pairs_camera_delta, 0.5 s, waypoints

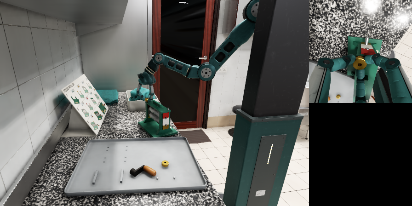R -42 -27 1129, 0 94 33, 100 -2 6, 23, tips 0 -21 151, 16 9 150, -17 10 151. Base. Camera 1358, 1 -94 -33

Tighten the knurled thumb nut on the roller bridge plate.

position x=-2 y=-1 z=+0 rotation rx=+0.0 ry=+4.7 rz=+1.7 grip=-15 thumb thumb_x=+0 thumb_y=+10 thumb_z=-5 index index_x=-11 index_y=-7 index_z=-7 middle middle_x=+13 middle_y=-7 middle_z=-7
